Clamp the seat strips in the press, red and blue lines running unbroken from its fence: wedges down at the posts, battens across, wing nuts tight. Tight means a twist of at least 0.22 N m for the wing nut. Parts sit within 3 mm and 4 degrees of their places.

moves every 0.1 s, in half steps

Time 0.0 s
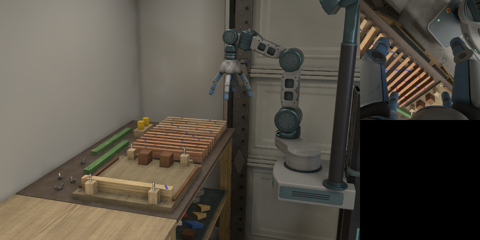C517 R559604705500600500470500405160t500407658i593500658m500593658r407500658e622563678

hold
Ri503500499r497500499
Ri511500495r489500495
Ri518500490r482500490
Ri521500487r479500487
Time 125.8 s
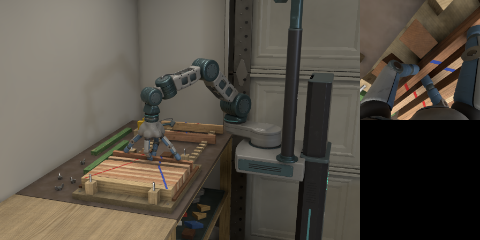C517 R469658637498600501469500405011t500485656i619500643m500515656r381500642e527573677

R498510503
hold
hold
hold
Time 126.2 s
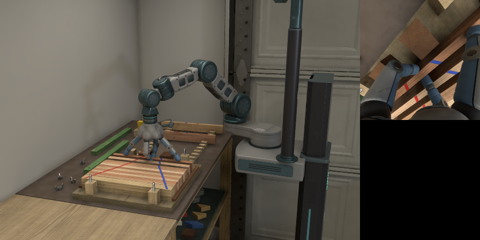C517 R469659637500600500469500405011t500485656i619500643m500515656r381500642e525574677

hold
Ri493500505m500465472r507500505
hold
hold
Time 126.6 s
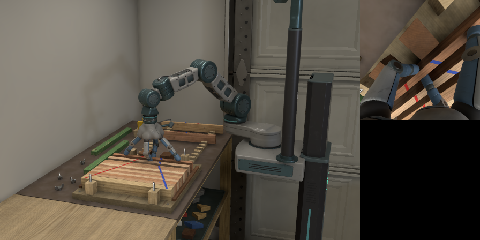C517 R469660637500600500469500405011t500485656i619500643m500515656r381500642e525574677

hold
hold
R502500501t500512493i497500503m500480488r503500503
Rt500501500i501500500m500499500r499500500
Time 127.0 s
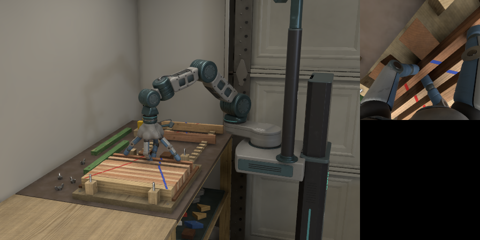C517 R469659637500600500469500405012t500484656i619500643m500515656r381500642e525574677

Rt500498500i499500500m500502500r501500500
Ri498500501r499500499
hold
Ri499500500r501500500
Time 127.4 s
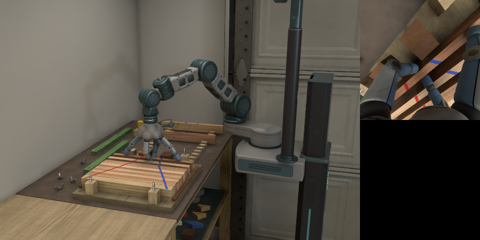C517 R469659637500600500469500405016t500482656i619500642m500517656r380500641e526573677

R500492500496500502500
R497476501488500504500r502500501
R497468501483504510500
R494472498482514519500i501500500
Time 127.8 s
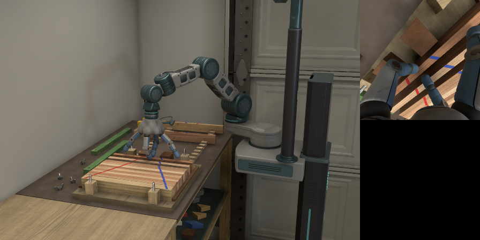C517 R468656637497600493468493406016t500482656i618500642m500517656r382500642e528571681

R490480493480520525500t500488500m500513500r498500499
R487486494479522527500t500475501i502500499m500526501
R485496497474522521500t500466501i504500497m500536501r498500499
R486504495463516511500t500472501i504500496m500530501r497500498
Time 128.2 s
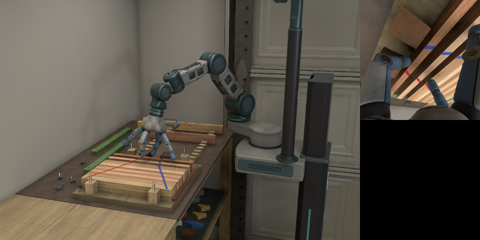C517 R465653635476594477456469416070t500455657i621500641m500544658r379500641e536567688

R486508495461510504500t500483500m500519500r497500497
R488512499464508502500i502500498r497500498
R492520497474504502500
R496530492r499500499
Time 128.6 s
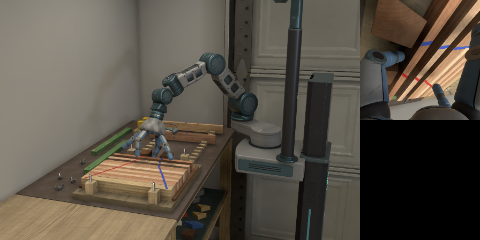C517 R463656634473587459453451427094t500443657i624500638m500557658r376500638e536568694

R494528481
R490514466
R486504456
R485500455
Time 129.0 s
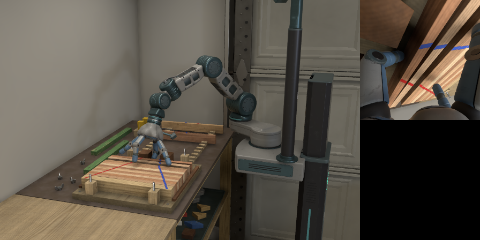C517 R461659627473587458453451427095t500443657i624500638m500557658r376500638e533571690

R489500463
R492500473
R494500481
R493500483
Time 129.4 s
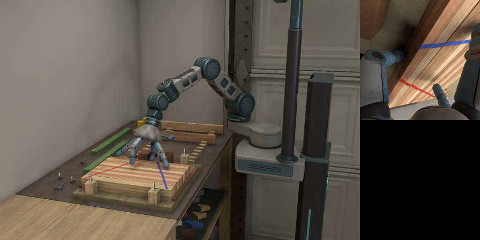C517 R459659622473587459453451427096t500442657i624500638m500557658r376500638e530572686

R496500485
hold
Rt500504501
Rt500505501
Rt500506501
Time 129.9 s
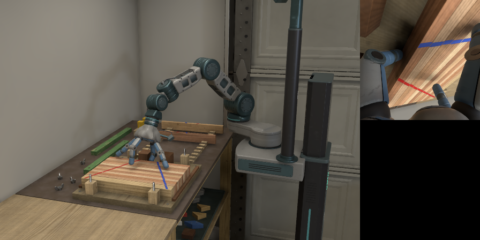C517 R459659621474587459452451427098t500439658i624500638m500557658r376500638e529573685

R499490497t500507500
R500466500t500507500
R504450508500498500500t500508500e516488516
R511446515504496498500t500508499
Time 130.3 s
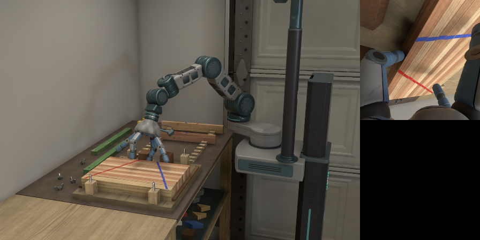C517 R459652622474588459453452426094t500444658i624500638m500557658r376500638e531571687

R516456526512488494500t500499500m500488500
R521466536520482489500t500494500
R525476542525478488500m500488500
R527478545528476488500m500487500
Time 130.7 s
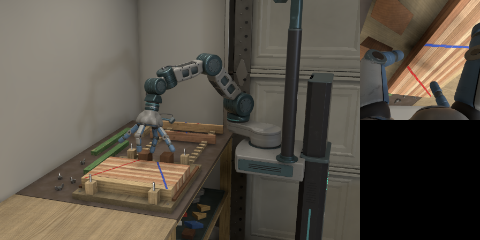C517 R463646629483593468460464416087t500441658i624500638m500546658r376500638e532568689

R528482554526478487500m500487500
R530486565521482488500m500487500
R533490582517488490500m500487500
R536496596511494491500m500487500
